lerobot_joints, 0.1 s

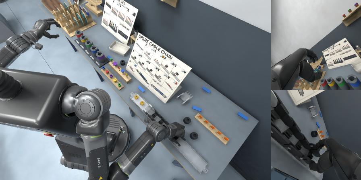R joints -55 5 57 130 14 -59 1, 13 -590 62, -33 -39 -86, 77 -64 0, 52, tips 16 14 124, 24 81 125, 7 81 125, -10 42 56, -22 42 51. L joints 26 57 -24 137 17 -53 50, 468 200 330, 68 -19 -71, -68 18 -71, 41, tips 15 -19 124, 24 -75 125, 6 -74 125, -10 -40 66, -22 -39 59. Torso joints 397. Base. Camera -117 -401 817, 45 11 -88, 17 -99 -3
{"right_j1.pos": -54.5, "right_j2.pos": 5.2, "right_j3.pos": 57.3, "right_j4.pos": 130.2, "right_j5.pos": 14.2, "right_j6.pos": -58.8, "right_j7.pos": 1.4, "right_grip.pos": 54, "right_thumb_x.pos": 15.5, "right_thumb_y.pos": 13.9, "right_thumb_z.pos": 124.5, "right_index_x.pos": 23.9, "right_index_y.pos": 81.0, "right_index_z.pos": 125.4, "right_middle_x.pos": 6.6, "right_middle_y.pos": 80.9, "right_middle_z.pos": 125.2, "right_ring_x.pos": -10.1, "right_ring_y.pos": 42.1, "right_ring_z.pos": 56.1, "right_little_x.pos": -22.0, "right_little_y.pos": 42.0, "right_little_z.pos": 50.8, "left_j1.pos": 25.9, "left_j2.pos": 57.2, "left_j3.pos": -23.5, "left_j4.pos": 137.4, "left_j5.pos": 16.9, "left_j6.pos": -52.8, "left_j7.pos": 50.1, "left_grip.pos": 42, "left_thumb_x.pos": 15.3, "left_thumb_y.pos": -18.9, "left_thumb_z.pos": 124.1, "left_index_x.pos": 23.6, "left_index_y.pos": -74.8, "left_index_z.pos": 124.9, "left_middle_x.pos": 6.3, "left_middle_y.pos": -74.4, "left_middle_z.pos": 125.2, "left_ring_x.pos": -10.2, "left_ring_y.pos": -39.9, "left_ring_z.pos": 66.0, "left_little_x.pos": -21.7, "left_little_y.pos": -39.0, "left_little_z.pos": 59.4, "t1.pos": 396.9, "forward.pos": 0.0, "left.pos": 0.0, "turn_left.pos": 0.0}

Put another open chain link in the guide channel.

{"right_j1.pos": -54.0, "right_j2.pos": 4.8, "right_j3.pos": 56.7, "right_j4.pos": 129.6, "right_j5.pos": 13.4, "right_j6.pos": -58.1, "right_j7.pos": 1.3, "right_grip.pos": 39, "right_thumb_x.pos": 17.5, "right_thumb_y.pos": 45.0, "right_thumb_z.pos": 117.4, "right_index_x.pos": 22.6, "right_index_y.pos": 65.4, "right_index_z.pos": 123.4, "right_middle_x.pos": 5.7, "right_middle_y.pos": 64.3, "right_middle_z.pos": 121.2, "right_ring_x.pos": -10.2, "right_ring_y.pos": 42.3, "right_ring_z.pos": 56.0, "right_little_x.pos": -21.6, "right_little_y.pos": 42.0, "right_little_z.pos": 50.6, "left_j1.pos": 25.9, "left_j2.pos": 57.2, "left_j3.pos": -23.5, "left_j4.pos": 137.4, "left_j5.pos": 16.8, "left_j6.pos": -52.8, "left_j7.pos": 50.1, "left_grip.pos": 43, "left_thumb_x.pos": 15.4, "left_thumb_y.pos": -18.4, "left_thumb_z.pos": 124.0, "left_index_x.pos": 23.6, "left_index_y.pos": -74.9, "left_index_z.pos": 124.9, "left_middle_x.pos": 6.1, "left_middle_y.pos": -75.2, "left_middle_z.pos": 125.1, "left_ring_x.pos": -10.3, "left_ring_y.pos": -39.9, "left_ring_z.pos": 65.2, "left_little_x.pos": -21.6, "left_little_y.pos": -39.1, "left_little_z.pos": 59.6, "t1.pos": 396.9, "forward.pos": 0.0, "left.pos": 0.1, "turn_left.pos": 0.0}
